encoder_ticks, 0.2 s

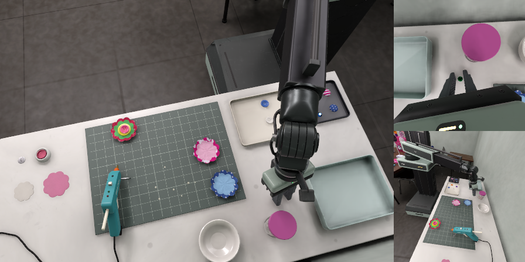R joints -65 259 11 -76 141, 360 784 865, -7 30 -95, 98 22 0, 23. Torso joints 608. Camera 614 841 1619, -10 -36 -93, -97 23 1
1307,259,2178,1186,3655,23,608

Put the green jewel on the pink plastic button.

1307,260,2177,1185,3656,10,608
